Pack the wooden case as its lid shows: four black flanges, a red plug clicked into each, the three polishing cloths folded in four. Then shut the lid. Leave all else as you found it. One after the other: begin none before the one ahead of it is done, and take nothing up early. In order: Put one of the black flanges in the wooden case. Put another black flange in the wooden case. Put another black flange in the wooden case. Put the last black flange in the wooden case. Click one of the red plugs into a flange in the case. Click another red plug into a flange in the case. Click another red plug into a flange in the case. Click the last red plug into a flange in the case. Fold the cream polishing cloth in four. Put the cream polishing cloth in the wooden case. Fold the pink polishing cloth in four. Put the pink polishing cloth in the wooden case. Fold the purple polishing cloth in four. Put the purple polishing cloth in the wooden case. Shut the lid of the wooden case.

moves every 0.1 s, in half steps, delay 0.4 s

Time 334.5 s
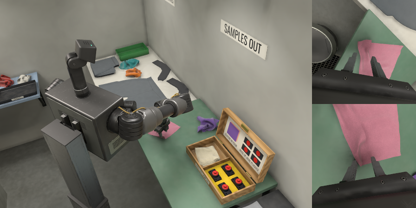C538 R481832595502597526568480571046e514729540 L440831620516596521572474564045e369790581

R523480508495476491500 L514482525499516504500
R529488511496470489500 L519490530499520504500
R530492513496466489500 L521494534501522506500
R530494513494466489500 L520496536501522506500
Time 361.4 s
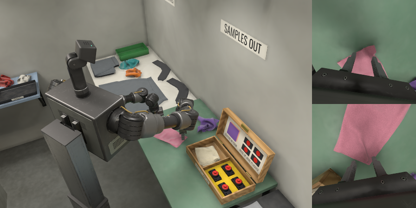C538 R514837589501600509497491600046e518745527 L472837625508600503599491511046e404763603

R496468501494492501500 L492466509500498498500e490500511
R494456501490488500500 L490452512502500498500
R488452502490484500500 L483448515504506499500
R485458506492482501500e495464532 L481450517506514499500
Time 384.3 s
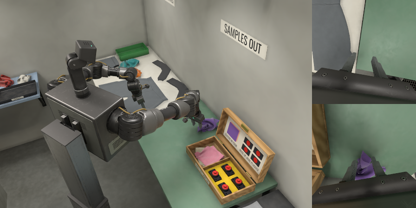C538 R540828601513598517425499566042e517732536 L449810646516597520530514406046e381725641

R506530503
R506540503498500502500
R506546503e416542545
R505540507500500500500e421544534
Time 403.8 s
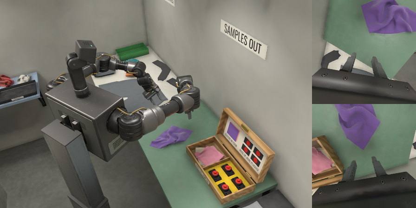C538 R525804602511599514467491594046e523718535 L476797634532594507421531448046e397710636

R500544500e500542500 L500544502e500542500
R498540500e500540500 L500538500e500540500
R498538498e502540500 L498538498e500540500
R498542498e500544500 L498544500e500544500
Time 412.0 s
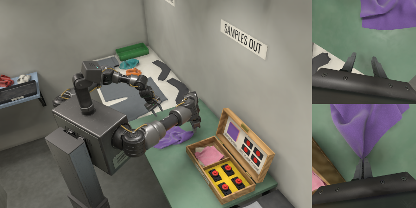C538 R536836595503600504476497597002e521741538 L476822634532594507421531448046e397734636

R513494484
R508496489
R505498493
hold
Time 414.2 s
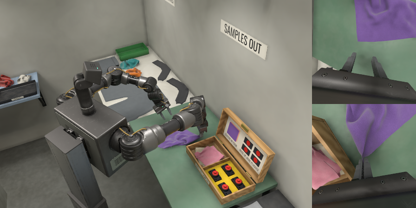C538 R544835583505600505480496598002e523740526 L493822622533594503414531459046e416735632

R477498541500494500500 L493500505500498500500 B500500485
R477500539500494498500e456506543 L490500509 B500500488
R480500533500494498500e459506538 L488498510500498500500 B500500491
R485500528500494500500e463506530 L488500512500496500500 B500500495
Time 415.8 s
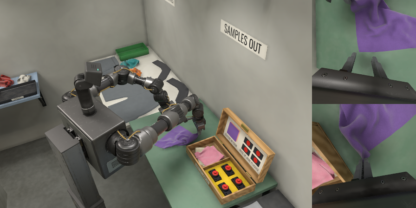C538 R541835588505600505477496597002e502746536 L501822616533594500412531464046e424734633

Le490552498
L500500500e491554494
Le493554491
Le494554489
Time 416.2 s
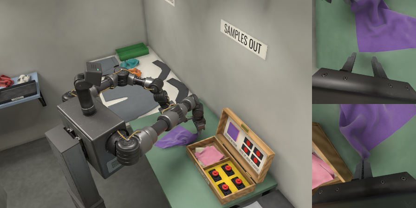C538 R541835588505600505477496597002e502746536 L501822616533594500412531464046e422740633

Le496552485
Le497550483
Le499548480
L500502500e503536480
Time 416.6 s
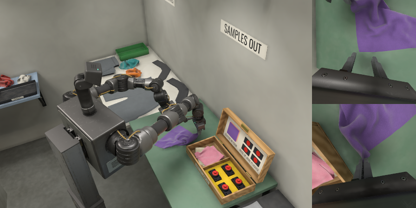C538 R541835588505600505477496597002e502746536 L501822616533594500412531464046e420751631

L502504500502502502500e507518485
L504510501503508505500e514504486
L508516501503512509500
L512520504504516513500
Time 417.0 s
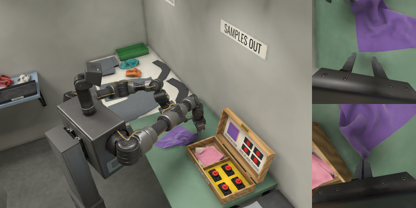C538 R541834588505600505477496597002e502746536 L501822616533595500412531464046e420761628

L513526504506520515500
L515530505505522517500
L515532505505524517500
L515528505505522517500
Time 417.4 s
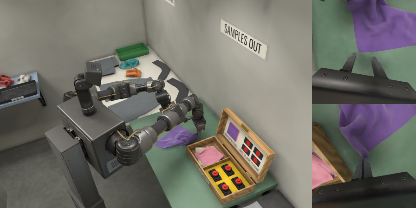C538 R541834588505600505477496597002e502746536 L502825616527596500407526472046e425760624

L513526506506520515500
L513520506506518511500
L524510512510514504500e549476425
L524506514508510499500e528486452
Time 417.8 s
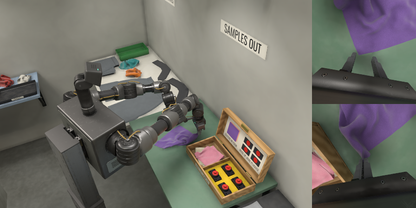C538 R541835588505600505477496597002e502746536 L506832617515599499402515489046e436754614

L496522501503506509500e510500479
L490526498500506510500e500510500
L494522497500506510500e493518503
L504518501503508507500e494520501
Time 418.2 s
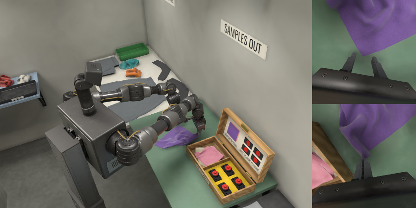C538 R541834588504600505477496597002e502746537 L510834619511599503401511500046e446748599

L508520501503510507500e494524497
L508520501503508507500e492528497
L504516503501506504500e492528497
L502510502502504502500e494520497
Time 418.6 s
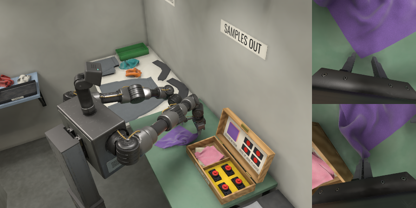C538 R541835589505600505477496597002e502746537 L509839619504600503400504505046e446751599

hold
L502502500
hold
hold
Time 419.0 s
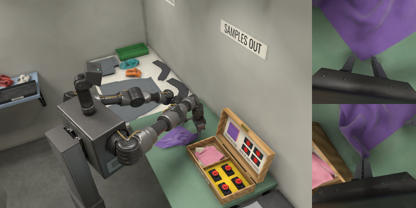C538 R541835588505600505477496597002e502746536 L509842619500600503400500510046e445756598

hold
hold
L500502500
L500504500
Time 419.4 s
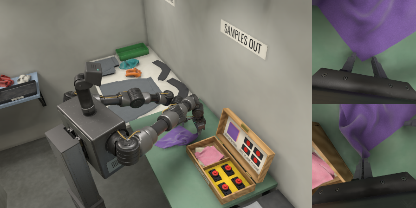C538 R541835588505600505477496597002e502746536 L510842619500600504400500510046e444757598

hold
L500504500
L500506500
L500506500
L500506500
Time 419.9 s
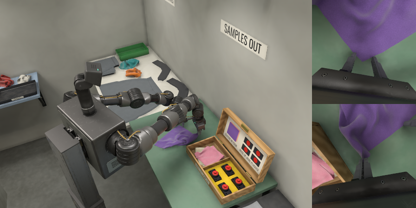C538 R541835588505600505477496597002e502746537 L510843619500600504400500510046e444757598

L500506500500500500490
L498506500500500500490
L498506500500500500490
L500506500500500500497
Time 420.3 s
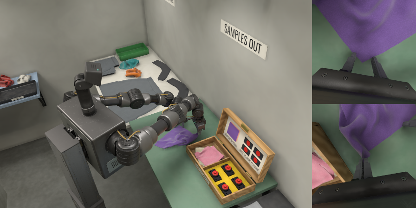C538 R541834588505600505477496597002e502746537 L510844619500600504400500510046e444758598

L500506500500500500495
L498506500
hold
hold
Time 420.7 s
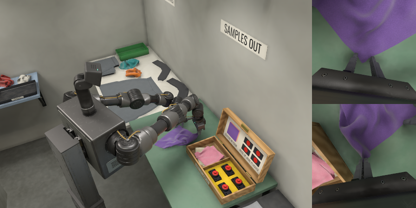C538 R541834588505600505477496597002e502746537 L510844619501600504400500510038e444758598

L498506502500500500492
hold
hold
hold
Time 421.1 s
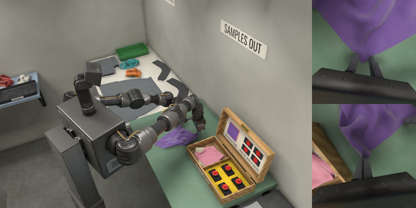C538 R541834588505600505477496597002e502746537 L510844619501600504400500510025e444758598

L498506500500500502495
hold
L498506500500500500492
hold
L498506502500498500496
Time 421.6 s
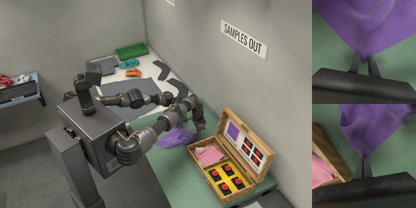C538 R541834588505600505477496597002e502746536 L510844619500600504400500510019e444758598

hold
L498506500500500500495
hold
hold
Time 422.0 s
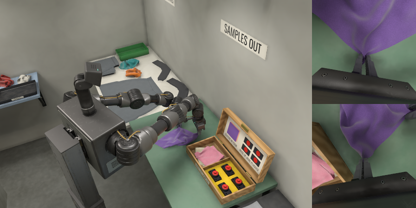C538 R541834588505600505477496597002e502746537 L510844619501600504400500510005e444758598

hold
hold
hold
hold
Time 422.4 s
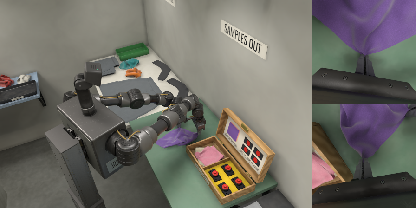C538 R541834588505600505477496597002e502746537 L510844619501600504400501510002e444758598

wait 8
R500500500 L498504500
R500498500500502500500 L498502500e496508501
R500498498502504500500 L498498502e493512505
R499496496504510503500 L497490504498498498500e486518514
R497494495503514505500 L497482506497498493500
R497490493505520505500 L495472507497496491500
R495488493507522505500 L493468507495496491500
R497484491507526505500 L493464507495496491500
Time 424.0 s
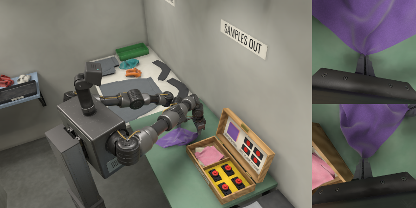C538 R541834588505600506479495598002e504745535 L510844619501600504400501509002e443760599

R495486491507526505500 L495462505495496491500
R495482491507526505500 L495460507496496489500
R493478491510524504500 L493460507496496489500
R495472491513516496500 L491458507502496486500
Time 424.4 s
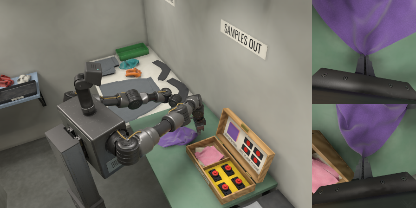C538 R541832587502600509493491599002e512742528 L509838621507600502400507507002e438763604

R498466489516506487500 L494456499511500482500e472552495
R498462489517500483500 L495456495515502480500e477578458
R496460489517500483500 L492460497517500481500e484588426
R495460491517500483500 L488462500517498483500e489578417
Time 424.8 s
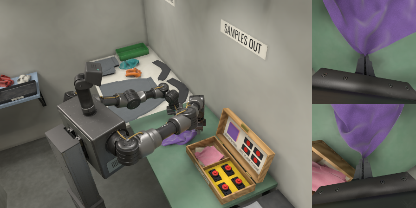C538 R540828585502599515511485598002e522740518 L508830622515599500401515504002e434767608

R497458491517500481500 L486462502517498481500e490562427
R500456490518500479500 L488458500519500481500e485550443
R500458488518500479500 L490458498520500479500e478544462
R502460486518500479500 L495458495520498479500e471538481
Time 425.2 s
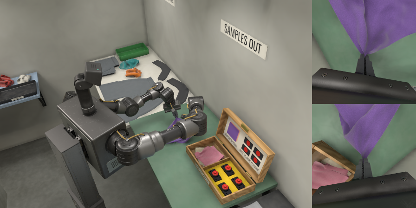C538 R539820583515595527509472596002e531737505 L506821622529595510404528506002e431783596

R504464487518502477500 L497462495520498479500e461536502
R506464487516502476500 L498462498519500481500e457532517
R506466487516502478500 L498464498519500481500e452528531
R508468489513500480500 L496466497517500483500e455520539
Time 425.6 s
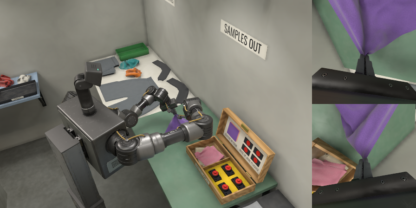C538 R538811582528588539504458591002e535735496 L505812621543588522410541510002e427792587

R508476489511500484500 L496474497515500484500e457512541
R508482491506502487500 L498480500510500488500e467504537
R508490491504502490500 L498490502507500493500e480502525
L497494504e489500514
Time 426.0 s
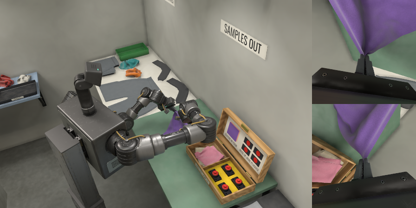C538 R538804580540577550498447584002e537734490 L505804620554577533416552516002e418797592

L497498504
hold
R505504495
hold
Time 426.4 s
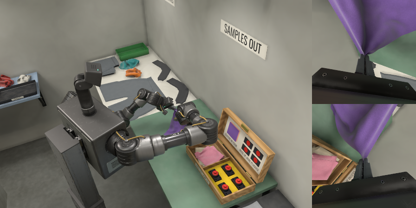C538 R539799579546571554493442581002e538733488 L505801619560571537420557520002e414798597

R505502495 L497500506
R505494495e500490500 L497490506e497490504
R505478495e500476500 L497476504e497474504
R505462495e500460502 L495460503e500460502
R505452495e500450502 L495448503e507454493
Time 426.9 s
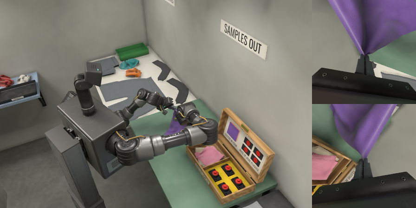C538 R539799579546570554493442581002e538733488 L505800619560571537421557520002e414798597

R505446495e500444502 L497440506e513452484
R505450495e500448502 L497446506e508454489
R507456495e500452502 L497454504e500454500
R507460497e500454502 L497458504e495454507
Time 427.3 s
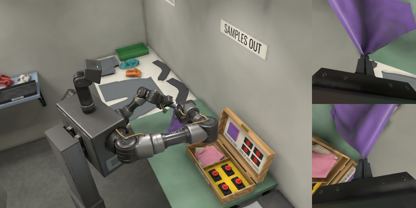C538 R539793579546570554493442581002e538726488 L505794619560571537421557520002e414791596

R505458497e500454502 L497456506e497454506
R505460497e500456502 L495458505e497454506
R505468495e500462500 L495466503e487454520
R505486495e500476500 L497482504e486468522
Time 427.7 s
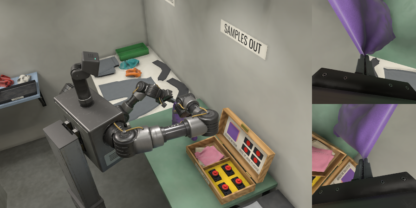C538 R539782579546570554493442581002e538716488 L505783619560571537421557520002e415781595

Le494488513
hold
hold
R507502495
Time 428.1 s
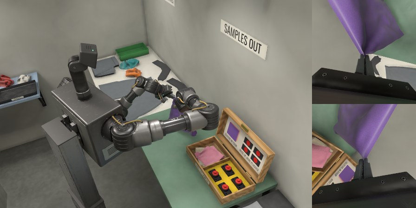C538 R539774579546570554493442581002e538708488 L504775619560571537421557520002e413773597

hold
hold
hold
hold
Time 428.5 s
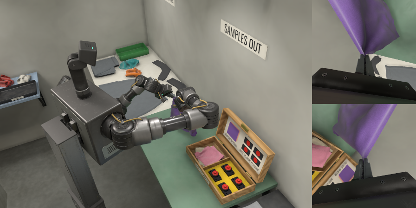C538 R539775579546570554493442581002e538708488 L505776619560571537421557520002e413773597

hold
hold
hold
hold
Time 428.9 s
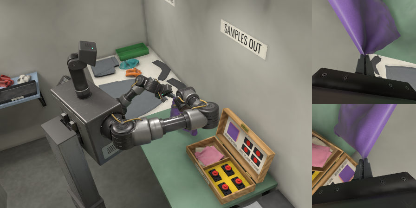C538 R539774579546570554493442581002e538708488 L505775619560571537421557520002e413773597

hold
hold
hold
hold
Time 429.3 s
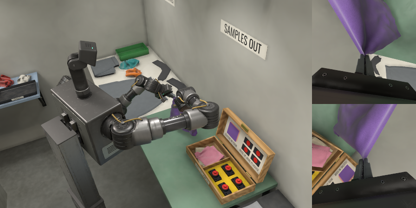C538 R539774579546570554493442581002e538708488 L505775619560571537421557520002e413773597

hold
hold
hold
hold
